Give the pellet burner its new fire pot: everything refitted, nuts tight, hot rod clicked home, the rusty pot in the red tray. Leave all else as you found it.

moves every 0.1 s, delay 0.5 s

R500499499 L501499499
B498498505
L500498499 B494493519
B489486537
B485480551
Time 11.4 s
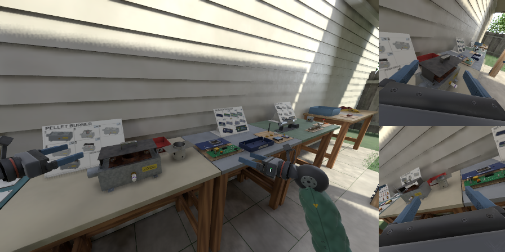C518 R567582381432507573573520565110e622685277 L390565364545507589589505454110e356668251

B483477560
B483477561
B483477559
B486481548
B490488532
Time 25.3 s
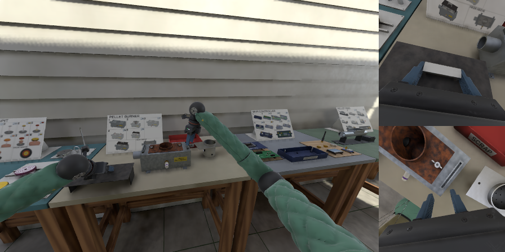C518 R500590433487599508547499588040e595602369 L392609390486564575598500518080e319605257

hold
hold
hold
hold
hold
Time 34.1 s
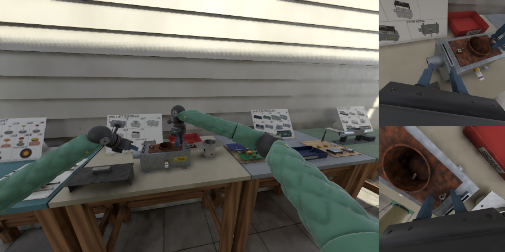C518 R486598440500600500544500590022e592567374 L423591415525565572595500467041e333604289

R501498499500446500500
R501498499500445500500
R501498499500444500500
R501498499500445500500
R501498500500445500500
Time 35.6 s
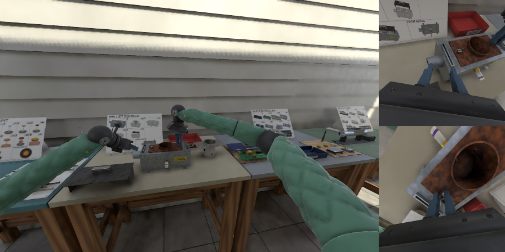C518 R486597440500600500407500536013e593562374 L423591415525565572595500467041e333604289

R503487498500502500500
R509482494500511500500
R517482488500521500500
R524487484500531501500e519496495
R528495482500537501500e523501494
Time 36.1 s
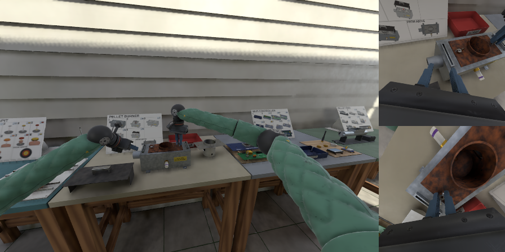C518 R486596440500600500407500536013e593561374 L423591415525565572595500467041e333604289

R528502482499539500500e523505493
R526506482499540500500e522509493
R525508484500540500500e521511493 L502498501498503501500
R524510484500540500500e521508492 L505495502497508502500
R524514484499540500500 L509494504494515505500
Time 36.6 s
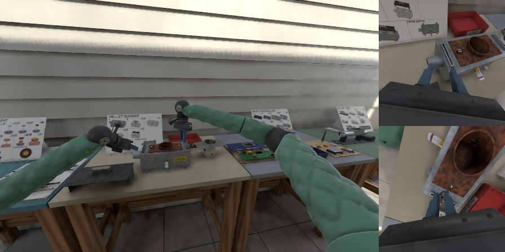C518 R496590434500600500431500572013e604559371 L423591415525565572594500467041e333604289

R524515484499541500500 L512491506491521507500
R526520484500541500500 L515489508489527509500
R527525482500540500500 L514491507489530511500
R528530482500539501500 L513492507490530513500
R527535481500537500500 L512492507491531514500
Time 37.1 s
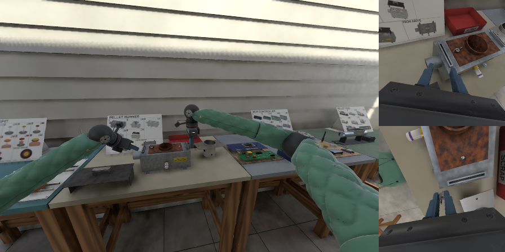C518 R509596425500600500499500600013e618562365 L425591416530570565590502456041e334601292

R523536484500530500500 L511495506492530514500
R517537487500522500500 L508497506493531515500
R510532493500512500500e505514496 L507499507495531516500
R503525497500505500500 L507500508497530516500
R500516498 L507502509498530516500e530472528
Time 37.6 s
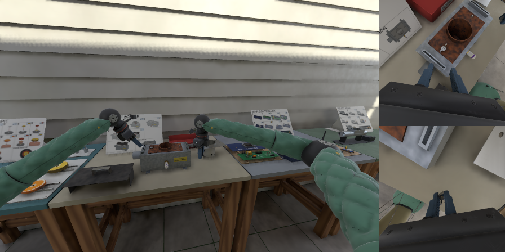C518 R523611416500600500567500574013e634570357 L431587421539587530553505415041e344590309

R499507498e495503503 L507502510499529516500e524457522
R499501498e495505503 L506503510500528515500e523458518
R500501498500500500527 L505503510501524513500e522474515
L504503509502517509500e518482512
R499501499 L503502505502511505500e512484508
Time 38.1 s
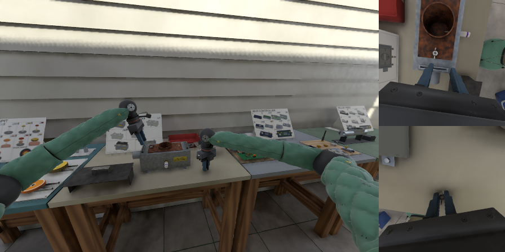C518 R527628412500600500582500557013e639576352 L436587425521598503496503400041e358576325

L500500501e508489506
hold
L499499499500500500500
hold
L500498499
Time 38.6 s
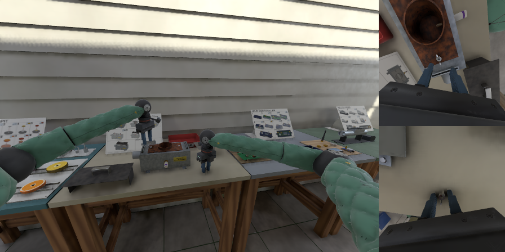C518 R527628413500600500582500557040e639576353 L439590431501600500458500409041e365560330

hold
hold
hold
hold
hold
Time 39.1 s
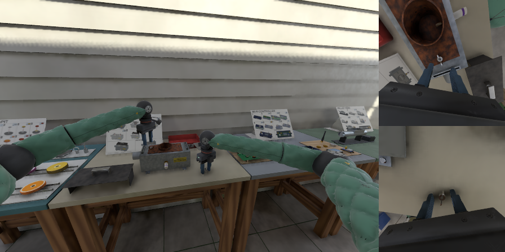C518 R527629413500600500582500557040e639576353 L439590431500600500457500410041e365559330

L497499498
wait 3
R499493498 L499505498
R499485499 L499512498
R496474500504502503500 L499515499
R492469500510506506505 L498513498
R489474501518511510500 L492508493
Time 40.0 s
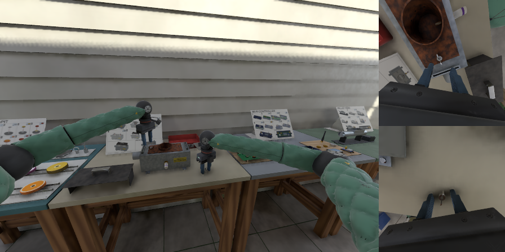C518 R527629413500600500582500557040e639576353 L438591431500600500457500410041e365559330

R485483503525515512500 L486502489
R485488503529517513500 L489498484
R485488503529516512500 L498498481
R487488503528515510500 L509498481
R488488502525513508500 L516498485
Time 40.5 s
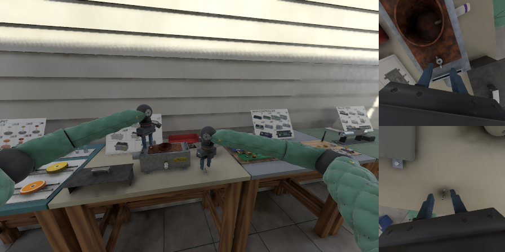C518 R525619413494599510585500552045e642574350 L438597430500600500457500410041e363562328

R491491501519510505500 L520499492
R494493500512506503500e492505506 L522499499
R497496500506503502500e495502504 L517498508
L509498514
L499498517
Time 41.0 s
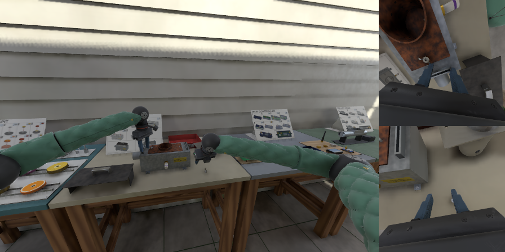C518 R518613415485578561597499524045e647579347 L437597423500600500457500410041e358563326

L490498517
L481498512501500500500
L477498506
L478499497
R499498498 L483499489
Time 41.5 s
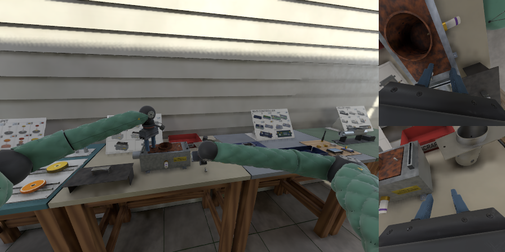C518 R516610416488567573599501516045e645579348 L445597426500600499457499410040e365562331

L491498483
L500498480
L511498481
L518498485
L521498493
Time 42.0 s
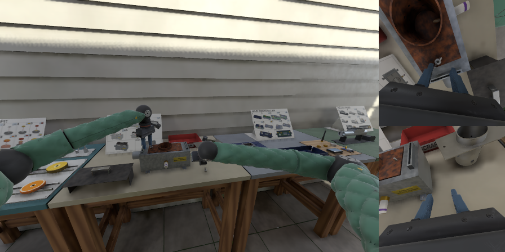C518 R516610416488567573599501516045e645579348 L436597429500600500457500410041e361563327

L521499501
L516499510
L507499515
L497498517
L488498517
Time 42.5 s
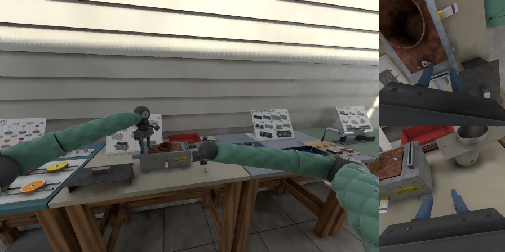C518 R516610416488567573599501516045e646579348 L440596421500600501457500410041e360563326

L480498511
L477499503
L479499494
L484498487
L494498482e493501495
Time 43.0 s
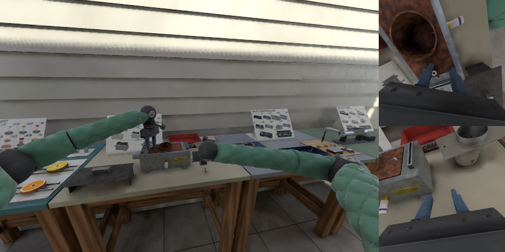C518 R516610416488567573599501516045e645579348 L444596428500600500457499410040e365562331

L503498480e495501496
L514498482
L519498487
L521499496
L520499504
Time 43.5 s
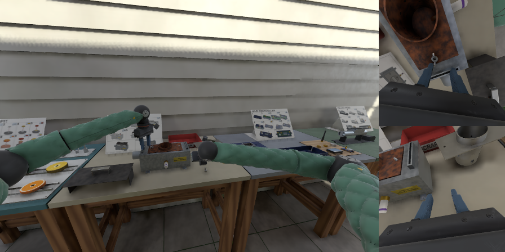C518 R516610416488567573599501516045e646579348 L434596427500600500457500410041e359562326

L513499511
L504498516
L494498518
L485499516
L479499508
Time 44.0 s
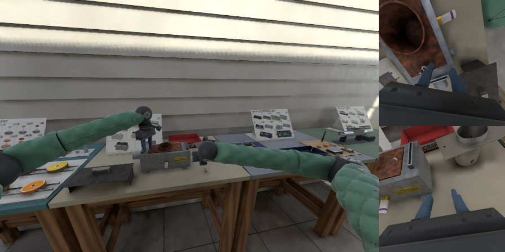C518 R516610416488567573599501516045e646579348 L443596422500600500457500410040e362562328

L476499501
L480498492
L487498485
L497498481
L506498480
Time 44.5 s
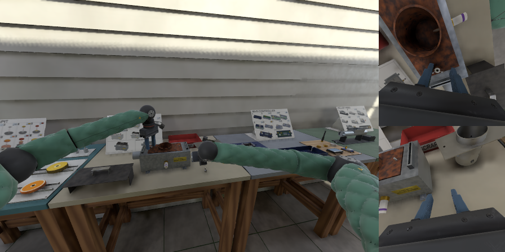C518 R516610416488567573599501516045e645579348 L441596430500600500457500410041e364562330

L515498484
L520498489
L522498497
L519498506
L511499513
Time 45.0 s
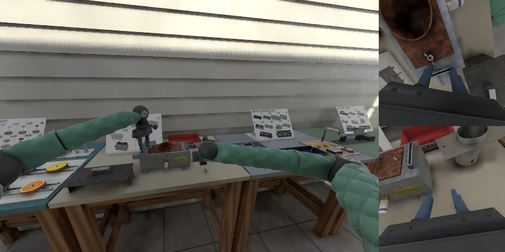C518 R516610416488567573599501516045e646579348 L435596425500600500457500410041e358562325

L502499517
L490499515
L483499511
L489503508
L500507508
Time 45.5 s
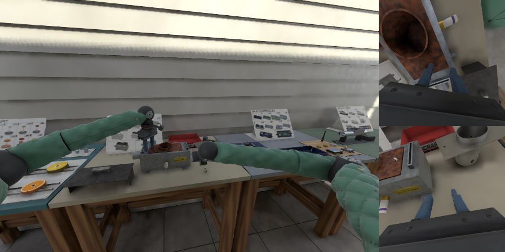C518 R516610416488567573599501516045e645579348 L444596423499600500457500410040e363562329

L505506505
hold
hold
hold
hold
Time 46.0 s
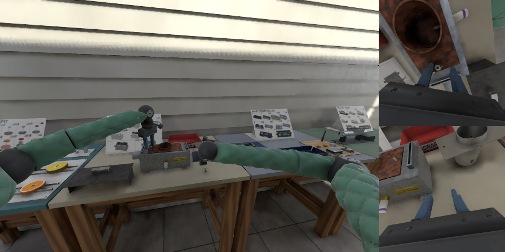C518 R516610416488567573599501516045e645579348 L441598430500600500457500410041e366563331

hold
R499499499
R498499499
hold
R498498499
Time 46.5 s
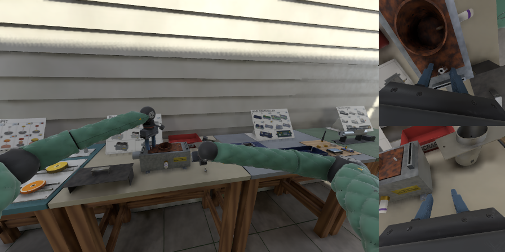C518 R516610416488567573599501516045e645579348 L442599431500600500457500410041e366563331

hold
hold
L499497499
L499497499500500500460
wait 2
L499498499
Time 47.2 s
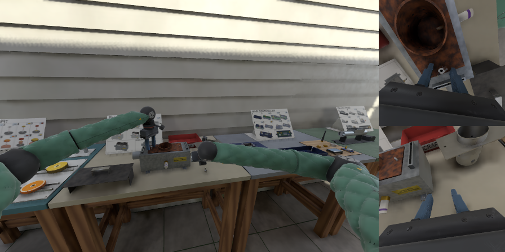C518 R516610416488567573599501516045e645579348 L442599431500600500457500410041e366563331

hold
hold
L499498498500497500500
L499498498500477500500
L499498498500456499500
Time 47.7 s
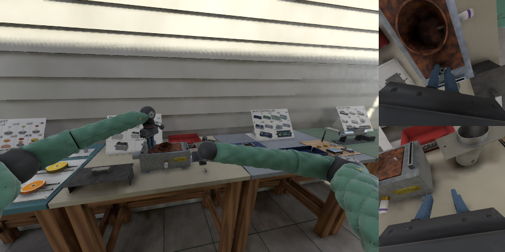C518 R516610416488567573599501516045e645579348 L442598432500600500457500410013e367563331

L499498498500447500500
L499498499500446500500
L499498499500444500500
L499498499500444500500
L499498499500445500500e507500505
L499498499500449500500
